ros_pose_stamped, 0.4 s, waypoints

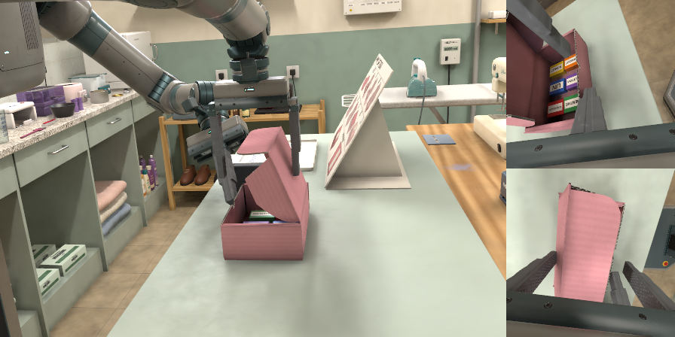R 563 -79 126, 2 0 -100, -99 14 -2, 126. L 503 -14 51, 19 -70 -69, -92 12 -38, 0. Base. Camera 590 -998 406, -4 96 -29, 100 2 -7
right_pose: {position: {x: 0.5633, y: -0.0793, z: 0.1261}, orientation: {x: -0.658, y: 0.753, z: -0.007, w: 0.005}}
right_gripper: {position: 0.1263}
left_pose: {position: {x: 0.5030, y: -0.0139, z: 0.0511}, orientation: {x: 0.551, y: -0.734, z: 0.368, w: 0.148}}
left_gripper: {position: 0.0000}
base: {forward: 0.0000, left: 0.0000, turn_left: 0.000}

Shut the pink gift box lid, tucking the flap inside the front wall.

right_pose: {position: {x: 0.5425, y: -0.0765, z: 0.1067}, orientation: {x: -0.661, y: 0.751, z: 0.000, w: 0.000}}
right_gripper: {position: 0.1257}
left_pose: {position: {x: 0.5036, y: -0.0138, z: 0.0510}, orientation: {x: 0.554, y: -0.733, z: 0.367, w: 0.146}}
base: {forward: -0.0001, left: -0.0005, turn_left: 0.000}
